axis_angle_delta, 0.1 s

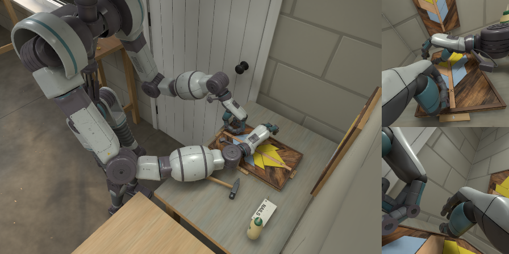R 767 204 936, 38 74 -55, 38 41 83, 20, tips 22 38 153, 34 78 155, 9 78 154. L 604 184 896, 4 -19 -98, -100 -4 -3, 0, tips 24 -50 133, 28 -64 135, 9 -55 83. Base. Camera 787 -750 1897, -27 63 -73, 90 43 3

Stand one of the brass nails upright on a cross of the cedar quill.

right thumb: 0.0 0.0 0.0; index: 0.0 0.0 0.0; middle: 0.0 0.0 0.0
left position: -0.1 0.0 0.4; thumb: 0.0 -0.1 0.0; index: 0.0 0.3 -0.2; middle: 0.0 0.0 0.0
base: 0.0 0.0 0.0
